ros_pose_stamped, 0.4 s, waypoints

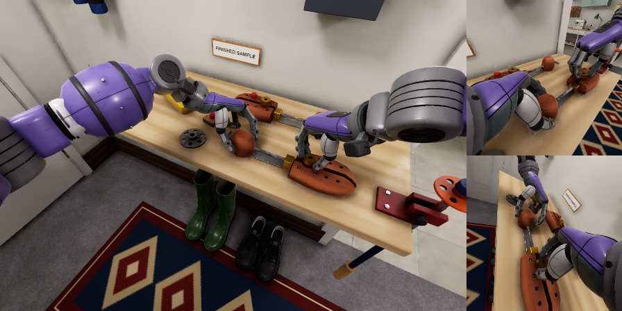R 500 -94 55, 0 0 -100, 82 58 0, 25, tips 15 27 125, 23 67 125, 6 67 125, -10 41 66. L 548 59 30, -38 -43 -82, -75 66 0, 48, tips 16 -15 124, 24 -78 125, 7 -79 125, -11 -43 56. Base. Camera 178 14 405, 65 12 -75, 18 -98 0
right_pose: {position: {x: 0.5002, y: -0.0941, z: 0.0552}, orientation: {x: -0.460, y: -0.888, z: 0.001, w: 0.000}}
right_gripper: {position: 0.0253}
right_thumb: {thumb_x: 0.0149, thumb_y: 0.0267, thumb_z: 0.1247}
right_index: {index_x: 0.0234, index_y: 0.0667, index_z: 0.1255}
right_middle: {middle_x: 0.0062, middle_y: 0.0674, middle_z: 0.1251}
right_ring: {ring_x: -0.0098, ring_y: 0.0405, ring_z: 0.0657}
left_pose: {position: {x: 0.5478, y: 0.0593, z: 0.0304}, orientation: {x: 0.391, y: -0.871, z: 0.124, w: 0.272}}
left_gripper: {position: 0.0484}
left_thumb: {thumb_x: 0.0155, thumb_y: -0.0149, thumb_z: 0.1243}
left_index: {index_x: 0.0240, index_y: -0.0775, index_z: 0.1255}
left_middle: {middle_x: 0.0066, middle_y: -0.0789, middle_z: 0.1254}
left_ring: {ring_x: -0.0108, ring_y: -0.0433, ring_z: 0.0556}
base: {forward: 0.0000, left: 0.0000, turn_left: 0.000}

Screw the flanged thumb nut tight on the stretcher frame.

right_pose: {position: {x: 0.5030, y: -0.0929, z: 0.0547}, orientation: {x: -0.467, y: -0.884, z: 0.004, w: 0.002}}
right_gripper: {position: 0.0054}
right_thumb: {thumb_x: 0.0150, thumb_y: 0.0284, thumb_z: 0.1239}
right_index: {index_x: 0.0244, index_y: 0.0640, index_z: 0.1256}
right_middle: {middle_x: 0.0062, middle_y: 0.0591, middle_z: 0.1251}
right_ring: {ring_x: -0.0098, ring_y: 0.0405, ring_z: 0.0658}
left_pose: {position: {x: 0.5472, y: 0.0595, z: 0.0265}, orientation: {x: 0.391, y: -0.870, z: 0.121, w: 0.273}}
left_gripper: {position: 0.0332}
left_thumb: {thumb_x: 0.0158, thumb_y: -0.0357, thumb_z: 0.1204}
left_index: {index_x: 0.0232, index_y: -0.0672, index_z: 0.1236}
left_middle: {middle_x: 0.0063, middle_y: -0.0684, middle_z: 0.1233}
left_ring: {ring_x: -0.0108, ring_y: -0.0434, ring_z: 0.0556}
base: {forward: 0.0000, left: 0.0002, turn_left: 0.000}
